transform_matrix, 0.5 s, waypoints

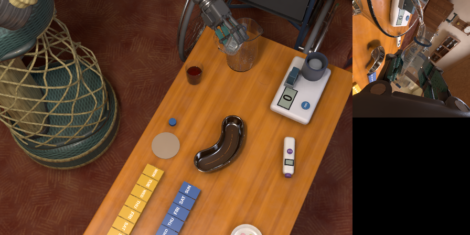R 737 -401 1009, 33 -88 -34, 40 -20 90, 48. Camera 325 -1213 2389, 9 40 -91, 95 -30 -4
matrix: 0.855 0.397 0.333 0.737 0.434 -0.197 -0.879 -0.401 -0.284 0.896 -0.341 1.009; gripper: 0.048

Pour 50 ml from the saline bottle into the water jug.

matrix: 0.851 0.406 0.334 0.736 0.436 -0.191 -0.879 -0.402 -0.294 0.893 -0.340 1.010; gripper: 0.039
